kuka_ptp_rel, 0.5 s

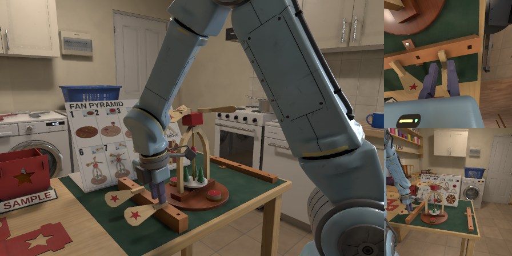R joints -31 22 -16 125 -17 43 -80, 434 89 927, 0 -17 -99, -100 0 0, 20. Torso joints 486. Camera -37 407 1208, 74 -65 -19, -66 -75 1

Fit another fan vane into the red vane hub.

PTP_REL {A1 0.67, A2 2.21, A3 0.50, A4 0.34, A5 1.07, A6 -3.01, A7 0.79}
